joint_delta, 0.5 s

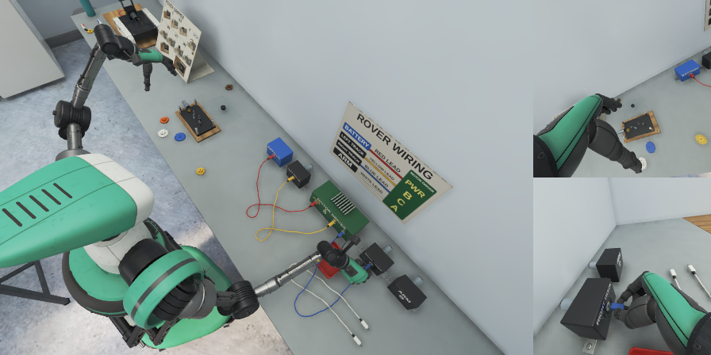R joints 27 21 16 78 -28 -67 110, 568 -603 848, 65 -25 -71, -35 -94 0, 0, tips 14 36 124, 16 57 126, 7 45 64, -10 43 57, -22 42 51. L joints 95 67 -41 99 78 -105 25, 476 359 1234, 0 0 -100, -100 0 0, 96, tips 15 12 123, 21 -106 124, 4 -106 125, -13 -107 122, -28 -104 102. Torso joints 248. Base. Camera 116 -448 1911, 40 32 -86, 66 -75 3

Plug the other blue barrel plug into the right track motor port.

R531490486466472492527500t507536482i508463479m500500499r500500499l500500500 L500497498497498501499500 B500500499
